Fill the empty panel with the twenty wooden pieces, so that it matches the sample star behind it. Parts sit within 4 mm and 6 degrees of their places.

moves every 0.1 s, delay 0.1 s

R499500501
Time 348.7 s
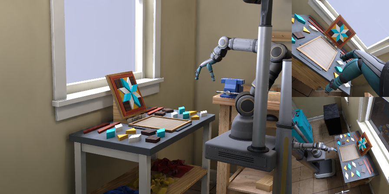C510 R580562769500600500418500557080t513490603i518589604m503590605e654526698

R499497501
R500490501e500491500
R500481500e500482500
R500475501e500475500
R499474501e500475500
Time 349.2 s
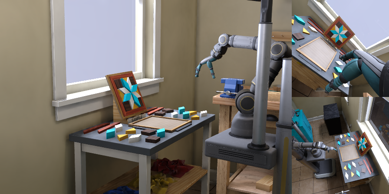C510 R580555769500600500418500557080t513490603i518589604m503590605e654521698

R499477501e500476500
R499485501e500481500
hold
hold
hold
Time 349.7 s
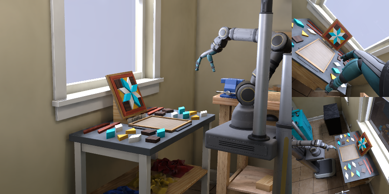C510 R580550769500600500418500558080t513490603i518589604m503590605e654514698

hold
hold
B503498501
B512492505
R499500502 B524483509
B535475513
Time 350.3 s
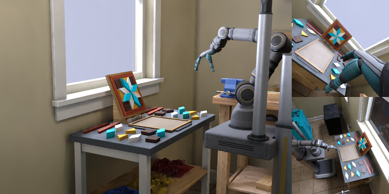C510 R577550773500600500417500556080t513490603i518589604m503590605e651514704

B544470517
B549467519
B549466519
B545468518
B538473515
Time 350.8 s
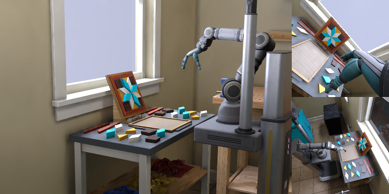C510 R560550800500600500414500551080t513490603i518589604m503590605e640514732

B528481511
R500499498 B515490506
hold
hold
hold
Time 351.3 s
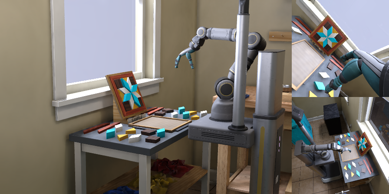C510 R556550804500600500413500549080t513490603i518589604m503590605e636514741

hold
hold
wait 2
R499499502
R497496504502500499500e492495496
R494493507504500497500e483490491
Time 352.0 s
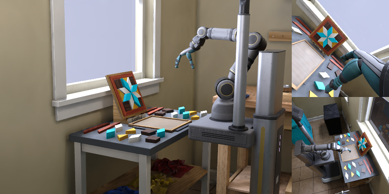C510 R556550805500600501413500549080t513490603i518589604m503590605e636514740

R490492510506500496500e473485488
R485492514507499495500e464483489
R480496520507498494500e455482492
R476502525506497493500e446484499
R473512532504497493500e442487508
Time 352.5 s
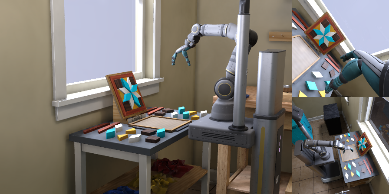C510 R550547812509599511412502547080t513490603i518589604m503590605e618506736

R471522538502496494500e441492519
R472533544500495495500
R476544548498495498500
R481551550496496501500e459511546
R488554549495498504500e471516551
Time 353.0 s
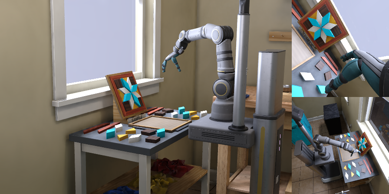C510 R537565834514599509409509540080t513490603i518589604m503590605e592506750

R495553546494499507500e484519552
R500549540494500508500e491520547
R502543534495501508500e497519540
R504534527497502508500e501517532
R504524519498502506500e503512522
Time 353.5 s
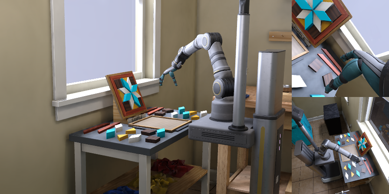C510 R537584849504600501409503541080t513490603i518589604m503590605e588515771

R503513511499501504500
hold
R500501501
hold
hold
R496505503t500504501i500497501m500496500
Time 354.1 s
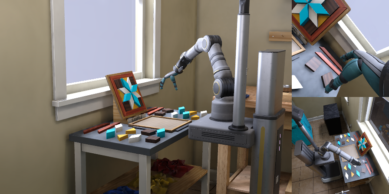C510 R537588852500600500409500541080t513490603i518589604m503590605e588517774

R492511505501500501500t500509501i500491501m500491500
R488517507t500511501i500489501m500488500
R486520508t500513500i500488500m500488500
R483523509t500511500i500490500m500488500
R481526511t500511500i500489500m500488500
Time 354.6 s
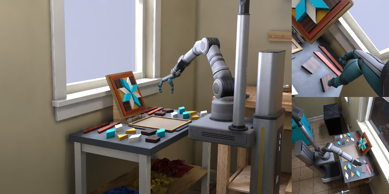C510 R532595855499600500409499541056t513505605i518573606m503574605e585521779

R480528511t500511500i500489500m500488500
R481528511t500505500i500496500m500495500
R481528511500501500500t500503500i500496500m500496500
R482527511t500499500m500499500
R483525510t500508499i500493499m500497499
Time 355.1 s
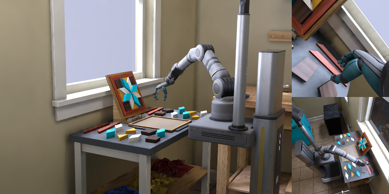C510 R523608860500600500409500542037t513514605i518564606m503563605e580531787

R485522508t500502500i500499500m500499500
R487519507t500506499i500496499m500497499
R490517506t500499500i500502500m500500501
R492514505m500501500
R494511504
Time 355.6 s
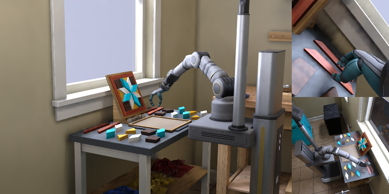C510 R517617863500600500409500542031t513518604i518561605m504562605e576540791

R496507502
hold
hold
hold
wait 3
R501505501
